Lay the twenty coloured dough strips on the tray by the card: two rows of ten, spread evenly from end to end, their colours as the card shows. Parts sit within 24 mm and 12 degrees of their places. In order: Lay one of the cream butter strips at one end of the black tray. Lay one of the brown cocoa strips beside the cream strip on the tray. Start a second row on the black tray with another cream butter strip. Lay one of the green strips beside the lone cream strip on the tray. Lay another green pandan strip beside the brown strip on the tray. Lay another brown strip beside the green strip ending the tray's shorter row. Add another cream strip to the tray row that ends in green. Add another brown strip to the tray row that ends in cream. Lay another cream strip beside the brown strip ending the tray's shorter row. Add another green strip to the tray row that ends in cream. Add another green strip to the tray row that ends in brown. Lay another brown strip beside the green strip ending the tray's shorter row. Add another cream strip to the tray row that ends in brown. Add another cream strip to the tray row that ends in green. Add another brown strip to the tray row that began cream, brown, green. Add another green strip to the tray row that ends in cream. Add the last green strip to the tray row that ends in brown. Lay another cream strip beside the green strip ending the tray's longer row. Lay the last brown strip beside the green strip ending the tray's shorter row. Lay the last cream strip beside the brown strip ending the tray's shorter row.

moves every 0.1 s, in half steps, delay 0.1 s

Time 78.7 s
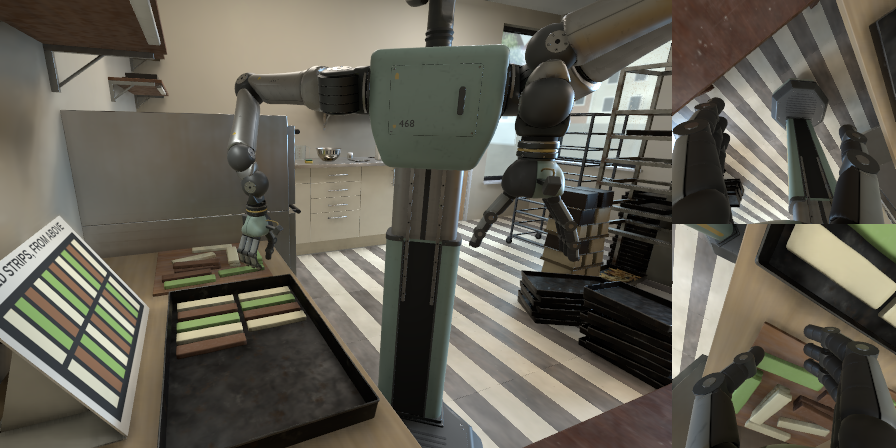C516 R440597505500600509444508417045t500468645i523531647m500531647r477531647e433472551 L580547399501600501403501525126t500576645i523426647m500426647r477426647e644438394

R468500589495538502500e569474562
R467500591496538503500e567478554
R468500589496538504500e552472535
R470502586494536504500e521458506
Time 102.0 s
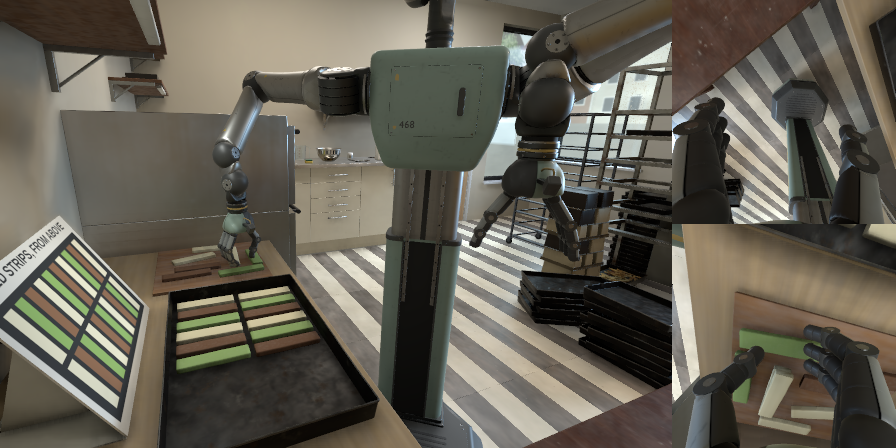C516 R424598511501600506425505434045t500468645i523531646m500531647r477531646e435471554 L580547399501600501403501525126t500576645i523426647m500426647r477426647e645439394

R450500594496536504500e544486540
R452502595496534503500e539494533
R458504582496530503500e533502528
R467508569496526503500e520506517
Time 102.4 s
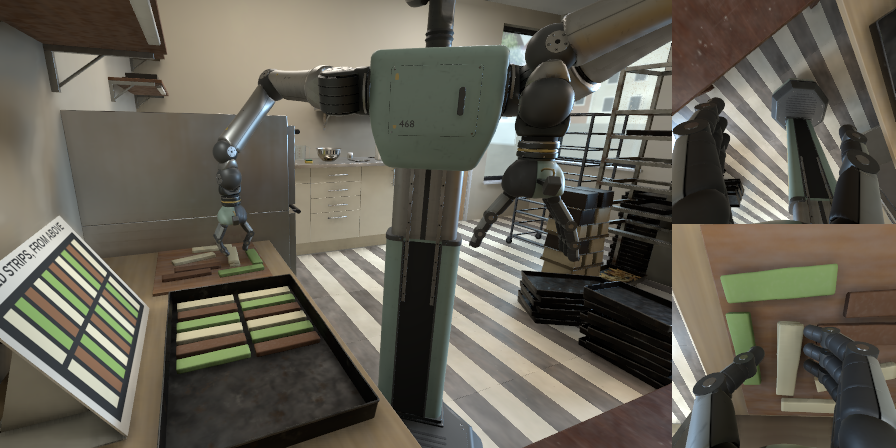C516 R413598531501600502410502456045t500468645i523531646m500531647r477531646e446468563 L580547399501600501403501525126t500576645i523426647m500426647r477426647e644439394

R479512546497516501500e511508510
R491514522499508502500e503512504
R498508508
hold
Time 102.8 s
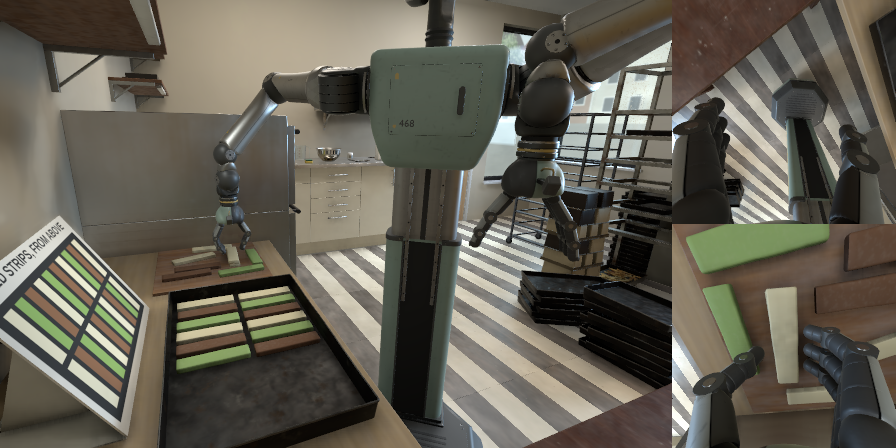C516 R409601539500600500406500466045t500468645i523531646m500531647r477531646e448470566 L580547399501600501403501525126t500576645i523426647m500426647r477426647e644439393

hold
hold
R500508500t500502500i500499500m500498500r500499500
R500520500t500505500i500495500m500495500r500496500
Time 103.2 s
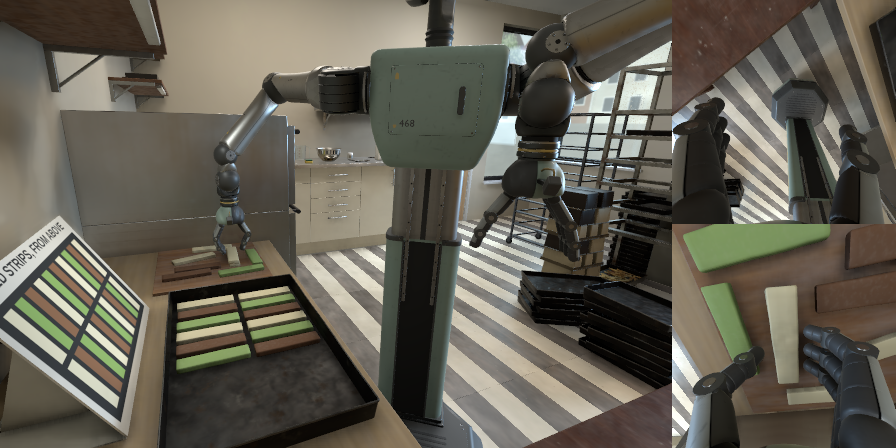C516 R409601539500600500406500466045t500468645i523531646m500531647r477531646e448470566 L580547399501600501403501525126t500576645i523426647m500426647r477426647e644439393

R501520498
R502514501t500505500m500495500r500496500
R502506501t500505500i500496500m500495500r500496500
R504500502t500505500i500496500m500495500r500496500
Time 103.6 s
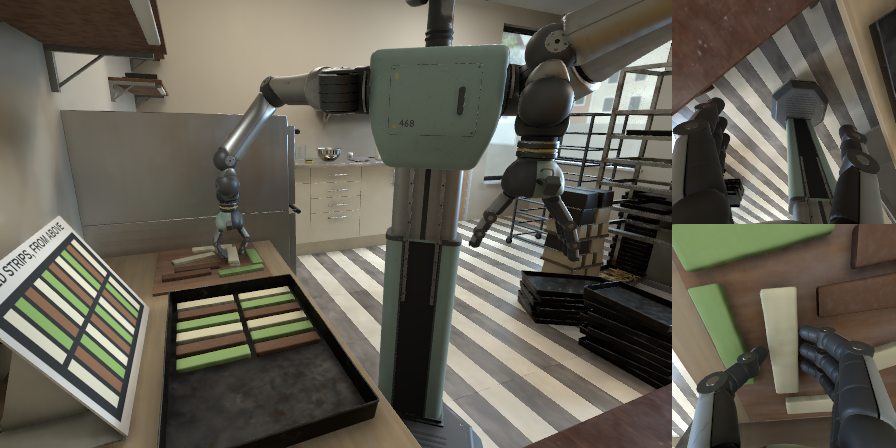C516 R408606539500600500406500466034t500473645i523526646m500525647r477526646e447473565 L580547399501600501403501525126t500576645i523426647m500426647r477426647e644439393

Rt500505500i500496500m500495500r500496500
Rt500499500i500496500m500499500r500496500
Rt500499500i500501500r500496500
Rt500503499i500499500m500498499r500501500
Rt500507498m500497499r500501500
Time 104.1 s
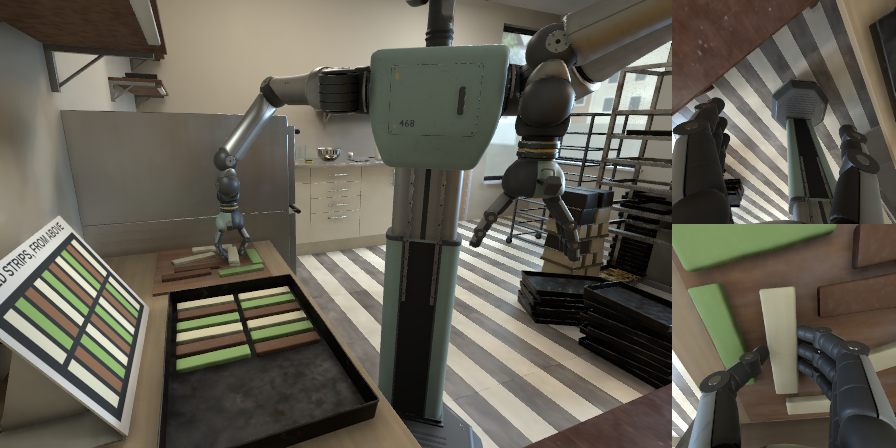C516 R409606539500600500406500466032t500473645i523523647m500523647r477523646e447473565 L580547399501600501403501525126t500576645i523426647m500426647r477426647e644439393

R503496499
R504484497500498500500i500498500r500499500
R507470490500494500500t500504499i500498499
R523462463503484499500r500498499
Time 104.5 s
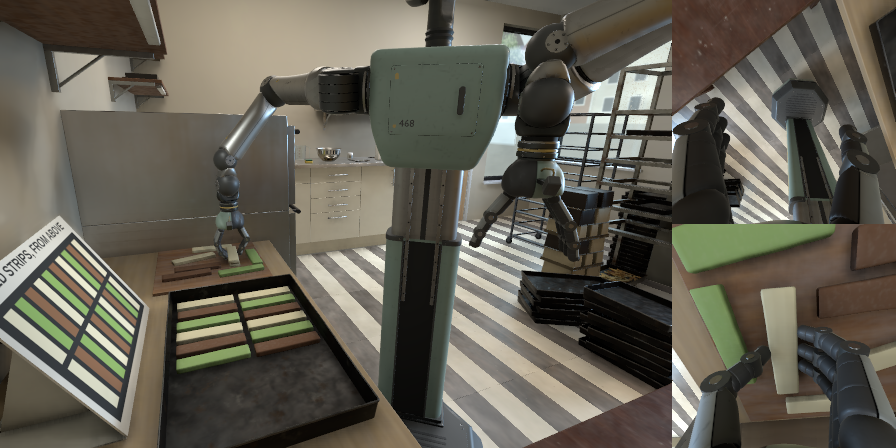C516 R409604539500600500406500465029t500476644i523523647m500523647r477524647e447472565 L580547399501600501403501525126t500576645i523426647m500426647r477426647e644439393

R539462432504474497500i500498499m500496499
R549472413504468497500
R551484409504468497500e469502473
R552492405504466497500e460514464
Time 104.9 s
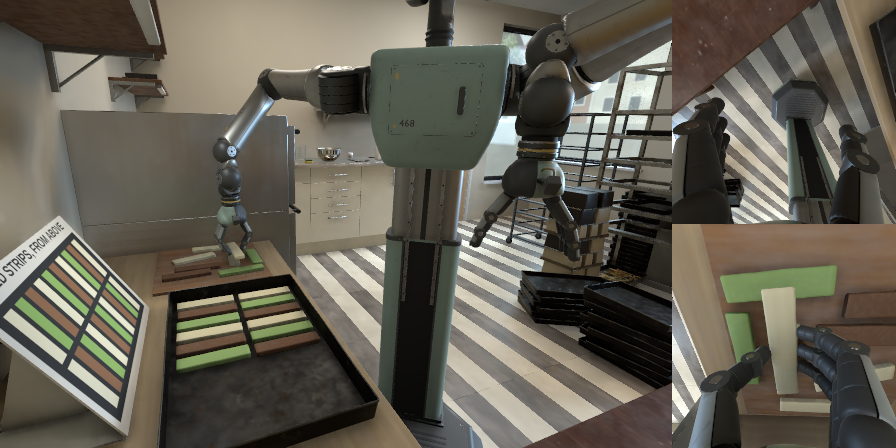C516 R417597523501600503415503447028t500476644i523523646m500522646r477523646e443468561 L580547399501600501403501525126t500576645i523426647m500426647r477426647e644439394

R552496407504466497500
R553498408504468497500
R553498408504468497500
R552498405503468499500
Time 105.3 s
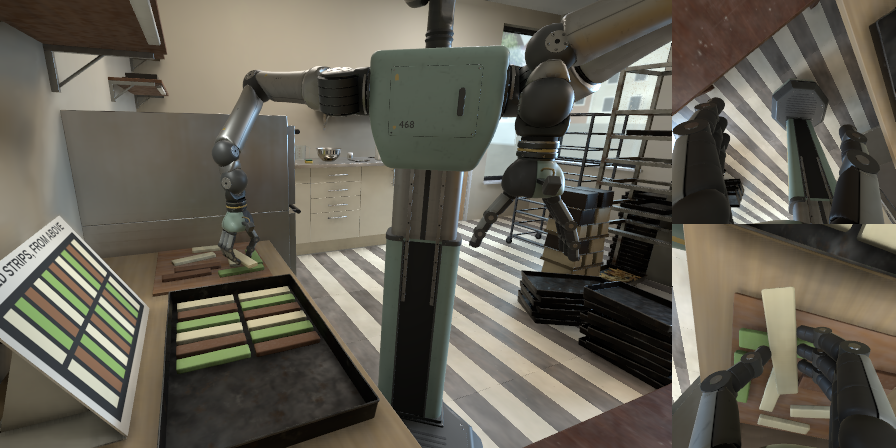C516 R427597505501600506429505430028t500476644i523522646m500522646r477523646e434471552 L580547399501600501403501525126t500576645i523426647m500426647r477426647e645439394

R553498408505468498500
R553498408505468498500
R552498405504468497500
R551498407504468497500
